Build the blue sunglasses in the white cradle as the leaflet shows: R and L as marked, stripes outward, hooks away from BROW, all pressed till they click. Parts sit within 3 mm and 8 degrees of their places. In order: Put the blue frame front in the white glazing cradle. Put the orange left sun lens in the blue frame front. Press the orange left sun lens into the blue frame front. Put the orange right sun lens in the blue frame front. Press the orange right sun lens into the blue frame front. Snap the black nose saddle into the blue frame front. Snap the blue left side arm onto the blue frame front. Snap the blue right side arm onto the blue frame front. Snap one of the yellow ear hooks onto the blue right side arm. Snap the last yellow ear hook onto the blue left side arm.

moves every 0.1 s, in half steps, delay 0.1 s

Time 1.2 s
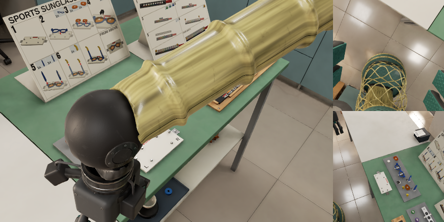C544 R494629311500600500547500589112e596540366

hold
R504500522500496500500
R511502557500488500500
R516504585500482500500e529516567
R520506599500480500500e532522579
R520506602500480500500e537524580
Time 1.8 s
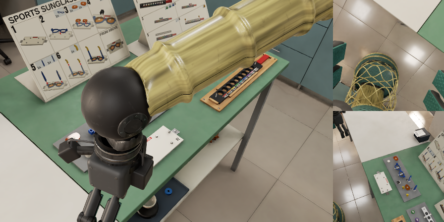C544 R497630325500600500537500593112e600541375

R520504602500480500500e538524575
R520504602501480498500e537526570
R518504604503480500500e539530568
R518506604502480501500
R520506602500480500500
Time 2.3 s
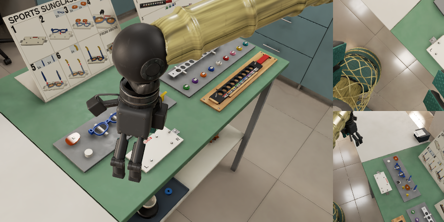C544 R502632353500600499518501598112e610549396

R520504602501480498500e538534560
R520504602503480500500e538536557
R518504604503478500500e539536553
R520504602503478500500e536536550
R518504601501480498500e536536547
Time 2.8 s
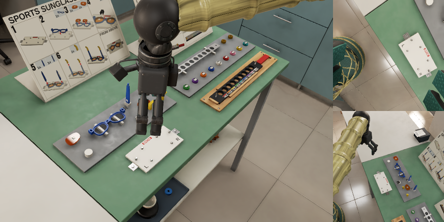C544 R508633382500600499498501600112e622559413

R517506602501480498500e534536543
R518506604503480500500e534538540
R520504602502480501500e534538537
R520504602500480500500e531536535
R518504604503480500500e526534531
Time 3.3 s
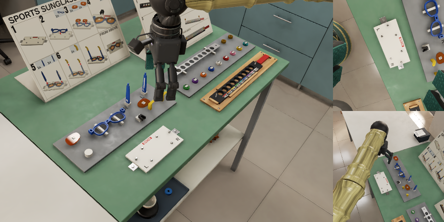C544 R514635411500600499478501598112e632570426

R517504602503480500500e523534528
R518504601501480498500e520534526
R520504602503480500500e520532523
R520506602503480500500e517530520
R518504604503480500500e513528519
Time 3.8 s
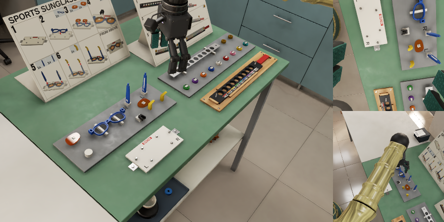C544 R519637440500600499459501591112e639580434

R517502599502480501500e508526518
R515502590503482500500e505524515
R514504573503486500500
R507500543503490500500
R502498515
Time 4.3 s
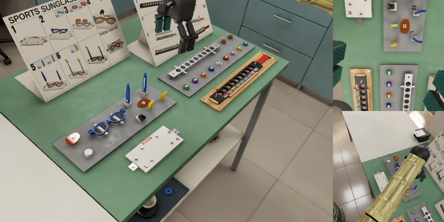C544 R524638465500600499444500583112e641588439

hold
hold
R500498497500500500500
hold
R494500495500500500460
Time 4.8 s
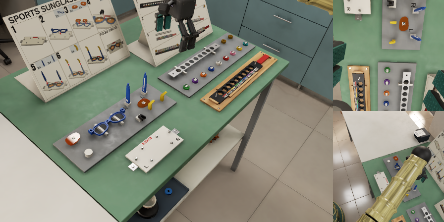C544 R524638466500600500443500582112e641588439

R476508482500498500460
R457522470500494500460
R441546462500490500470
R435564456500490500500e443512498
R432572454500490500500e440518498
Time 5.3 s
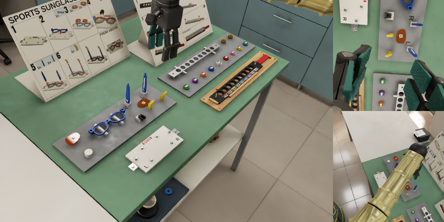C544 R514646459500600500439500579060e634587438

R433572455500488500500e437516496
R433570452502488501500e439516494
R431570451500490503500
R432570454499490502500
R430572455499488502500
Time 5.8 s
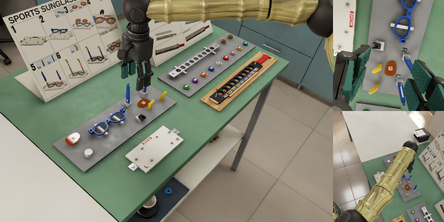C544 R495666446501600500431500572060e616592436

R432572454500488503500e431528488
R436572455502490501500e434532488
R450568467502492501500
R467560477
R485540487499498502500
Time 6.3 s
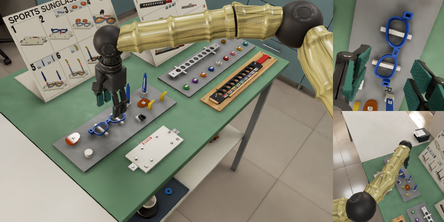C544 R479685436501600500425500566060e597599432

R497518497
R500504500
hold
hold
hold
hold
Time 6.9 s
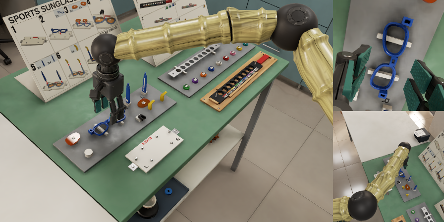C544 R478689435500600500424500565060e594601432

R500504500
R497528500
R497552500502500501500e492524506
R497546500
R500522500
R501504498
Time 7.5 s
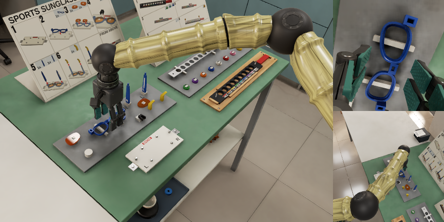C544 R477698435500600500424500565060e593605433

hold
hold
hold
R500498497500500500460
R500498497500500500460
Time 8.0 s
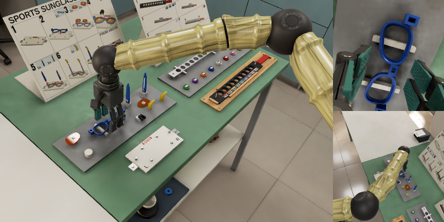C544 R477699435500600500424500565060e593605433

R498498499500500500460
R500500500500500500460
R500498500
R501486498
R504472495
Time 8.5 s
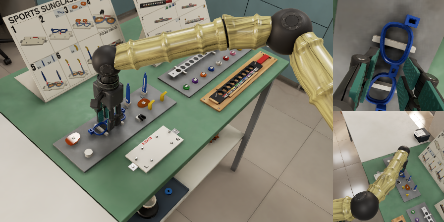C544 R477698435500600500424500565037e592605433

R527468484
R553474472e551476515
R571484464e564480521
R579494458e568482519
R582500455e569482518
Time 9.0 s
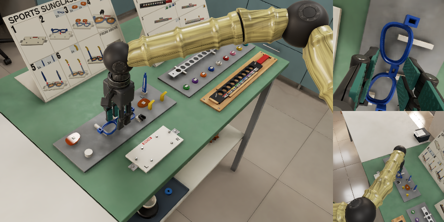C544 R487692430499600501424499565037e603599435

R583498456e568486517
R583498456e566490515
R582504458e563492513
R564514466e546500511
R542524476
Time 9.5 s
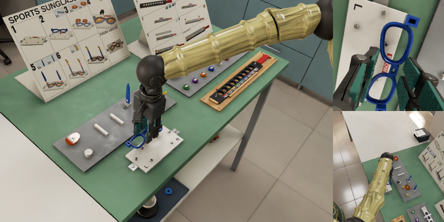C544 R510692418499600501424499565037e622595440

R520526489
R505516497
hold
hold
hold
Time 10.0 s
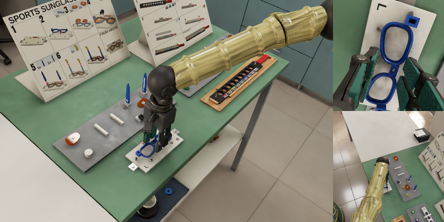C544 R516697415500600500424500565037e626597441

hold
R500506500
R500510500
R500512500
R501512498
R501512498
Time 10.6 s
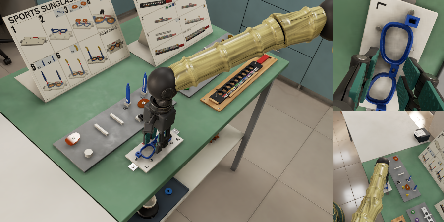C544 R516699415500600500424500565037e625597441

R500510500
R500506500
R500504500
hold
hold
R501504498500500500525
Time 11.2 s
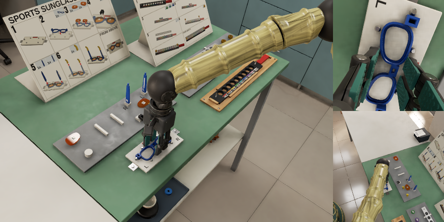C544 R516701415500600500424500565037e624598441

hold
hold
R498498499
R498490499
R500478500
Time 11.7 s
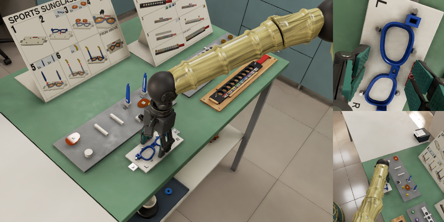C544 R516702415500600500424500565062e624598441

R489468498500506500500e498492496
R469466496500518500500
R449472498500528500500
R439480497500532500500
R437486496500536500500e440488477
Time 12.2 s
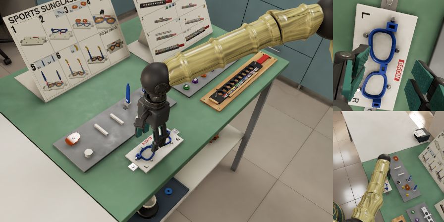C544 R510694415500600500433500574062e620594439

R437488496500536500500e442492476
R436488497500536500500e443490474
R436488497500536500500e444492473
R436488497502536501500e444494473
R436488497502536501500e446494471
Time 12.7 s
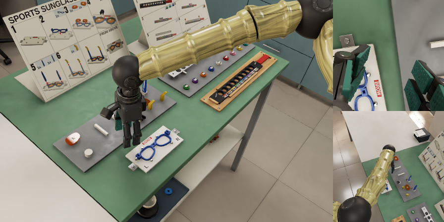C544 R492691414501600500463500593062e603591431

R436488497499536502500
R437488496499536502500
R439488497502536501500
R439488497502536501500
R436488497502536501500e447508467
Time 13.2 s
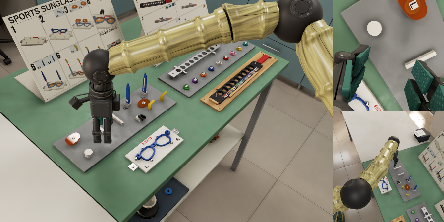C544 R474687414500600500497500600062e588590422

R436490497500534500500
R443498498500532500500
R456514499502526501500
R473520498500516503500
R490516499
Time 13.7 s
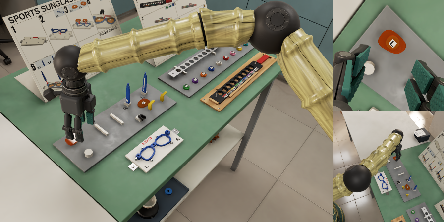C544 R458687413501600500528500596062e573594413

R500510500
hold
hold
R498498499
hold
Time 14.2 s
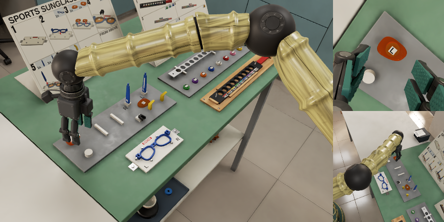C544 R457689413500600500531500595062e572595413

R498514499
R497542500501500498500
R497550500e488526505
R498532499
R503512500
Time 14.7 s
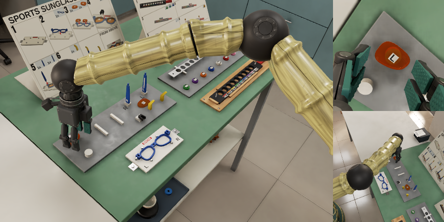C544 R456697414501600500531500595062e570598413

hold
hold
hold
hold
R500498500500500500460
R498500499500500500460
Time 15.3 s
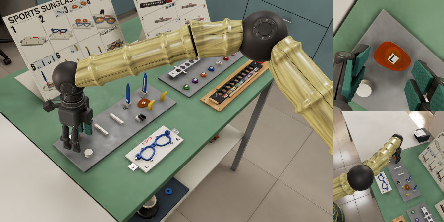C544 R457698414500600500531500595062e569599414

R498500499500500500460
R500500500500500500460
R500500500500500500490
R501500498500500500490
R501492498500500500490
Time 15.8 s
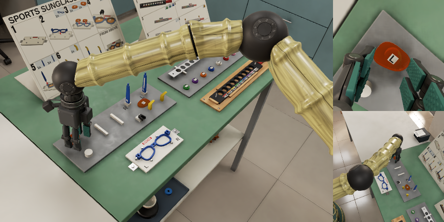C544 R456698414500600500531500595048e569599414

R500480500
R518470497
R549470492
R577478490e567460529
R593490491e579462534
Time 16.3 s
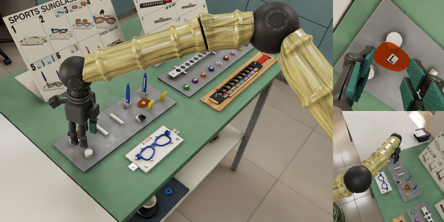C544 R464692413500600501531499595048e575594415

R599500490e580464533
R600500489e580466530
R601500487e580470527
R600500486e581476526
R600500489e581478523
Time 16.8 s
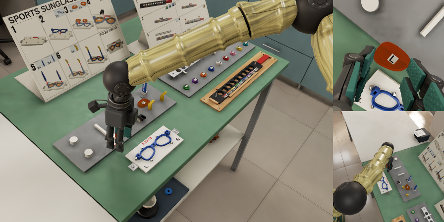C544 R491692410499600501531500595048e597584423

R600500489e581480520
R589508490498502499500e569488518
R566522491e546498514
R539528494e521504510
R515522498e503506505
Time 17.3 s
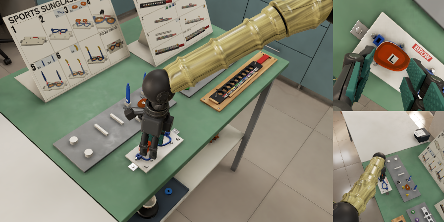C544 R514695407499600500531500595048e617579429

R503510500e497504503
Re497502500
hold
R501500498
hold
R500502500503500500500
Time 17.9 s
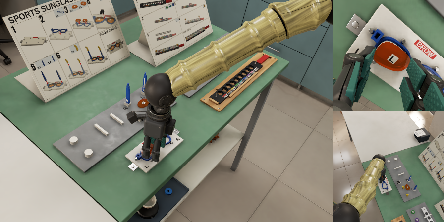C544 R515697407500600500532500595048e617580429

R498506499506500500500
R500508497
R500508497
R500508500
R500508500
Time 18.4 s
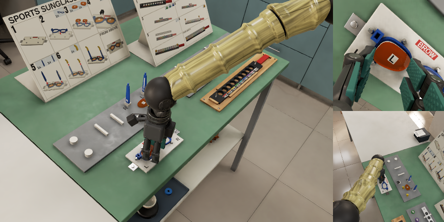C544 R515699407500600502532498595048e615579428

R500506500
hold
hold
R500502500500500500510
R500502500500500500509
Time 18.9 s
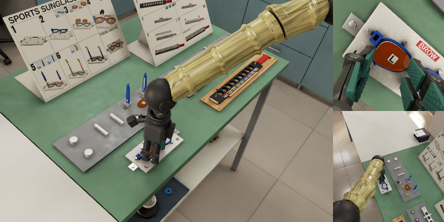C544 R515700407500600502532498595048e615580429

hold
hold
R500494497
R500486497
R500484500
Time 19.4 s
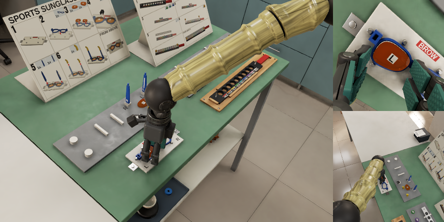C544 R515700407500600502532498595057e615580429

hold
hold
hold
R500500497501500498460
R500498497501500498460e500504503
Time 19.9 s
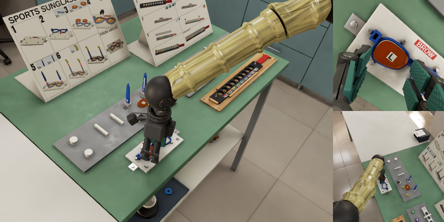C544 R515698407500600502532498595057e616579428

R500498500500500500460e503506505
R500500500500500500478
hold
hold
R498500499499500502500
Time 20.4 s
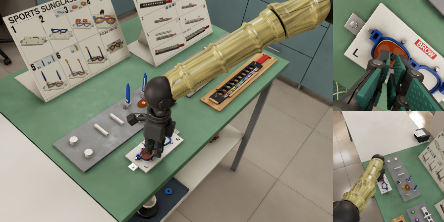C544 R515698407501600503531497595009e616579428

R498502499496500502500
R498504499
R498508499
R500506500
R500502500
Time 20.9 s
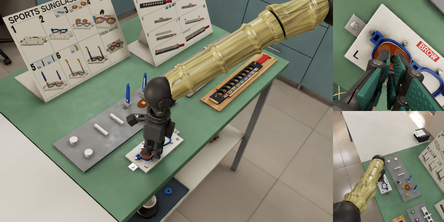C544 R514699407500600501532499595009e616580429

hold
hold
R500510500
R500516500
R500522500
R500524500498500499500
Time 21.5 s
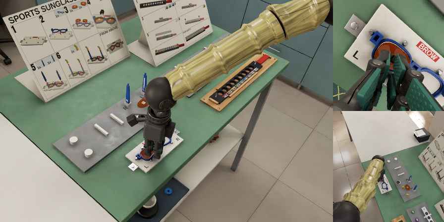C544 R514700407499600501532499595009e615580429

R500524500
R500522500
R500514500
R500504500
hold
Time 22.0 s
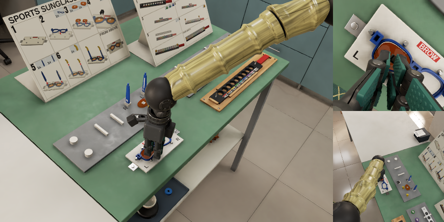C544 R514700407499600501532500595009e616580429

R500504500
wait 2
R500492500500500500540e506502502
R500478506500502500540e511498502
R496464531500510500540e517494502
R491456559500520500538e521496503
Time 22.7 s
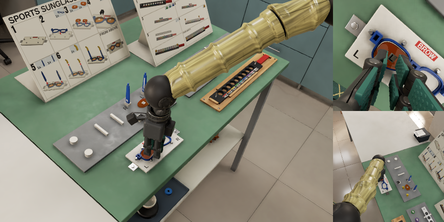C544 R514698407500600500532500595025e617580429

R489460580500530500500e519500506
R485468593500534500500e510504506
R484472597500534500500e505504504
R485472596501534498500e500506503
R485470596501534498500e497506503
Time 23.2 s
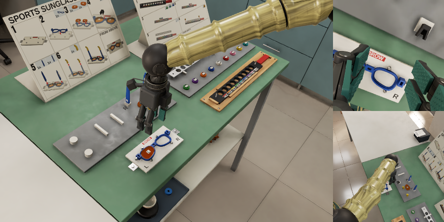C544 R511688430500600500556500583063e621580431

R485474596502534501500e492508503
R485490596502534501500e485514505
R488508590501532498500e476520506
R489536562503522500500e475524507
R493554529502510501500
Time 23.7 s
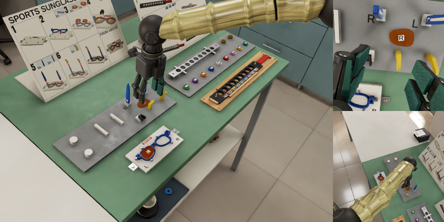C544 R507683456500600500580500560063e618584432

R499544510
R500522500
hold
R500500497
hold
